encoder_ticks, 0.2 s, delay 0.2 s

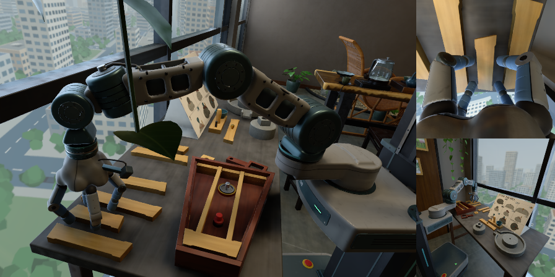R joints -4 -6 55 57 0 68 -18, 733 100 29, 0 0 -100, 89 46 0, 69, tips 0 -44 158, 44 0 157, 0 44 158, -44 0 157. Torso joints 514. Base. Camera 540 571 482, -11 -88 -46, -99 8 10
2000,1983,2677,2696,2052,2818,1842,69,0,-44,158,44,0,157,0,44,158,-44,0,157,514,0,0,2048

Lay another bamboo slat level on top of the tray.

2001,1982,2685,2702,2052,2803,1843,69,0,-44,158,44,0,157,0,44,158,-44,0,157,514,0,0,2048
